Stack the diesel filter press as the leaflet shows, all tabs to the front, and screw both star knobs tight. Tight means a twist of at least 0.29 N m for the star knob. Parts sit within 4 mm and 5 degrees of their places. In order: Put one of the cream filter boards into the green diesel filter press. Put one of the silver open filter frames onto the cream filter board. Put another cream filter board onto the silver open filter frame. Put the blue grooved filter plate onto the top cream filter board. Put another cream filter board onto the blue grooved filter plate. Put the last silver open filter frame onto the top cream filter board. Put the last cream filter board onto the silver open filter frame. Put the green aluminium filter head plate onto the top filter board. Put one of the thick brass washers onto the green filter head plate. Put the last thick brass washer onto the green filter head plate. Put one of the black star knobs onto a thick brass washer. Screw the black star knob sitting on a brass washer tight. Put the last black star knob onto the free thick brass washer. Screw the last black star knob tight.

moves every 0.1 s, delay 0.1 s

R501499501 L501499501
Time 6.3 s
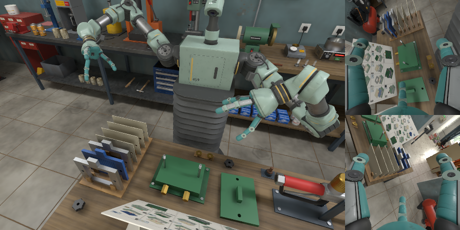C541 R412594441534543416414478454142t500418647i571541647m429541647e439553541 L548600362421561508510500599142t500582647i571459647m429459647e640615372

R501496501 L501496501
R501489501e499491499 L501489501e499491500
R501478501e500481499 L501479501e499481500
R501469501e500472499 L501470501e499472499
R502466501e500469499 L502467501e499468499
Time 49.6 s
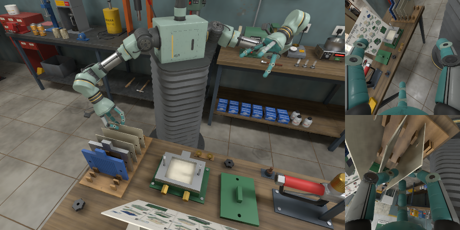C541 R435650405545588487530498595020t500482646i516509647m485509647e384624474 L595586440431561462452500588142t500582647i571459647m429459647e651599510

Rt500504500i496497500m504498500
Rt500504500i496498500m504497500
Rt500504500i495498500m504497500
Rt500504500i495498500m504497500
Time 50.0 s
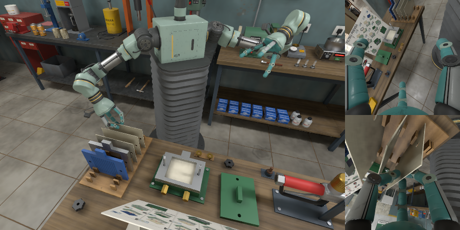C541 R435650405545588487530498595009t500487646i511506647m489506647e384624474 L595586440431561462452500588142t500582647i571459647m429459647e651599510

Rt500504500i495497500m505498500
Rt500499500i495497500m501500500
Rt500501499i498498498m502498498
Rt500505498i494496496m506496496
Rt500509496i491494493m510494494
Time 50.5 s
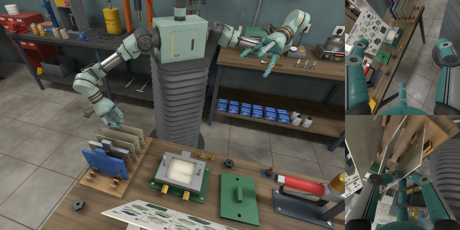C541 R435650405545588487530498595003t500489647i507504647m492505647e384623474 L595586440431561462452500588142t500582647i571459647m429459647e651599510

R500497501t500509495i490493493m511494493
R500489501t500509496i490493493m510494494
R500479501e495488494
R500471502t500508496i490494494m510494494
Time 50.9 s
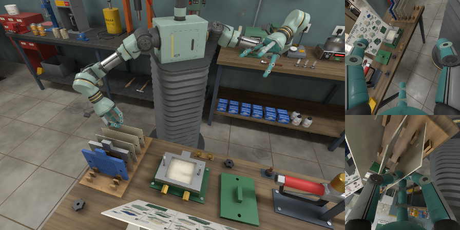C541 R435649405545588487530498595000t500490646i506504646m494504646e384623474 L595586440431561462452500588142t500582647i571459647m429459647e651599510

R503466502
R516465502498500499500
R532466501495500499500
R549470500492499499500
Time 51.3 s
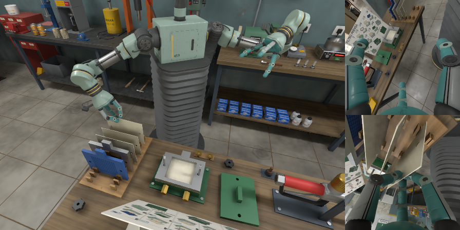C541 R437639405545588486531499595000t500491646i506504646m494504646e382616471 L595586440431561462452500588142t500582647i571459647m429459647e651599510

R560473497490499500500e509486467
R565476493489499501500e516490458
R567478490487499502500e525497451
R566479486486499503500e535503445
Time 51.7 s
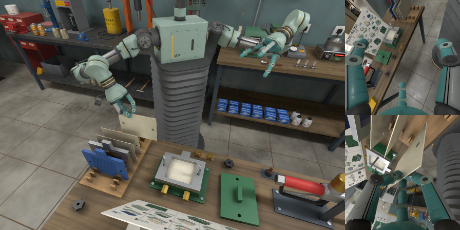C541 R455631403545587478530509595000t500491646i506504646m494504646e383611463 L595586440431561462452500588142t500582647i571459647m429459647e651599510

R567478482484499504500e546510440
R567478478482500505500e557511437
R566478475480500506500e564510438
R562479472478501508500e567508443
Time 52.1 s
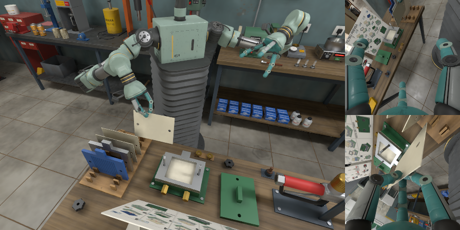C541 R475626396540584464528526593000t500491646i506504646m494504646e395613445 L595586440431561462452500588142t500582647i571459647m429459647e651599510

R557481472476501509500e566508452
R549484472475502509500e562512463
R542487473475502509500
R535492475475502508500
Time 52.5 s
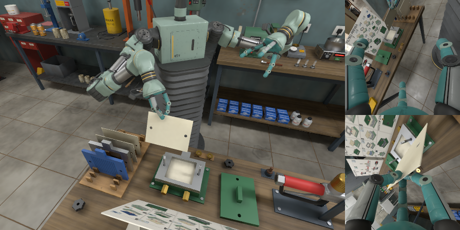C541 R492620386532577444525550583000t500491646i506504646m494504646e415615429 L596586440430561462452500588142t500582647i571459647m429459647e651599510

R529496477476502508500
R524500479476502508500
R520503482475502508500
R516506484475501508500
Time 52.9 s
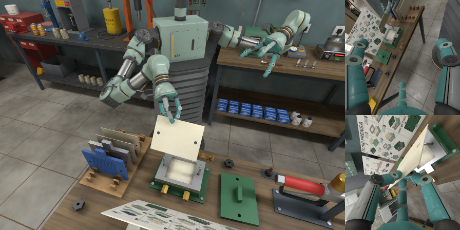C541 R502619378524562426521571567000t500491646i506504646m494504646e429621424 L596586440430561462452500588142t500582647i571459647m429459647e651599510

R513509487475501508500t500509496i491495495
R510512489475501507500t500508496i490493494
R508515491474501506500
R506517493474501506500
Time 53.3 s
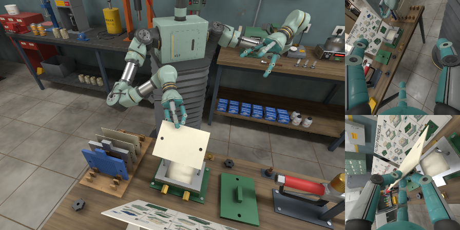C541 R506622373518543412515588546000t500491646i506504646m494504646e434630427 L596586440430561462452500588142t500582647i571459647m429459647e651599510

R504520494474500506500
R502523497474500506500
R501526499474499505500
R499531502474499505500
